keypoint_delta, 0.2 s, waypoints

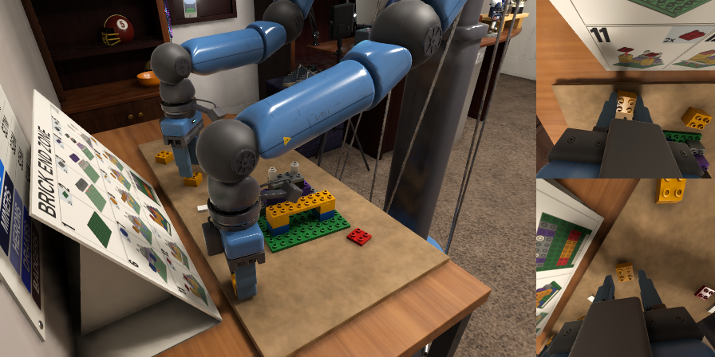R -189 386 673, 0 100 0, 24 0 97, 44. L -55 415 366, 0 100 0, -32 0 95, 30. Base. Camera 446, -2 54 84, 100 4 0

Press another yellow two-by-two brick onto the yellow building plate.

R500500500 L503481507510501472491501529 B500500500
